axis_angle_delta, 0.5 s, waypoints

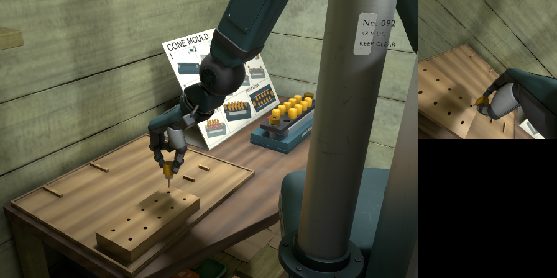R 290 408 105, 0 0 -100, 52 85 0, 8, tips 16 30 124, 16 62 125, 7 44 68. Base. Camera -421 262 515, 89 8 -44, 10 -100 1

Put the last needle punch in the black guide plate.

position: 6.5 -4.9 3.6; rotation: 0.00 0.02 -1.00 9.9; gripper: 0.0; thumb: 0.1 1.1 -0.3; index: 0.2 -1.1 -0.3; middle: 0.0 0.0 -0.5
base: 0.0 0.0 -0.1
